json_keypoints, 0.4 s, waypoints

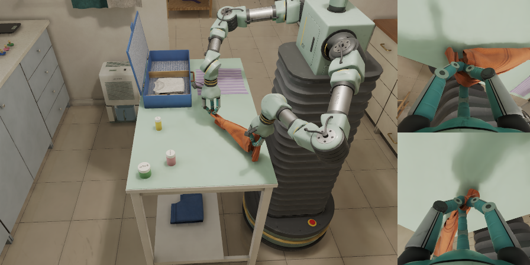R 497 -14 922, -3 5 -100, -90 -43 1, 1, tips 0 -4 147, 2 9 146, -11 3 149. L 332 226 938, 15 -22 -96, 89 -40 23, 0, tips 0 5 147, 6 -2 148, -10 -6 149. Base. Camera 616 1196 1855, -4 -75 -66, -100 5 -1
{"right": {"points": [500.9, -20.4, 1041.4, 506.6, -9.8, 921.5, 488.0, -18.6, 921.6], "thumb": [0.0, -4.2, 147.1], "index": [2.3, 9.1, 146.3], "middle": [-11.0, 2.6, 149.1]}, "left": {"points": [314.4, 251.5, 1053.5, 341.4, 221.6, 940.0, 323.6, 229.6, 935.4], "thumb": [0.0, 4.7, 146.6], "index": [6.2, -1.8, 148.5], "middle": [-10.0, -6.1, 149.5]}, "base": [0.0, 0.0, 0.000]}

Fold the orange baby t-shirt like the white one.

{"right": {"points": [501.7, -23.3, 1043.4, 530.2, -3.7, 923.5, 467.9, -32.9, 923.6], "thumb": [0.0, 27.1, 123.2], "index": [-29.0, -16.5, 111.1], "middle": [30.6, -17.9, 109.8]}, "left": {"points": [312.6, 254.8, 1071.2, 362.0, 213.2, 964.0, 299.2, 242.2, 947.4], "thumb": [0.0, -25.9, 122.8], "index": [-34.3, 20.0, 107.5], "middle": [31.3, 17.7, 108.1]}, "base": [0.1, 0.2, 0.000]}
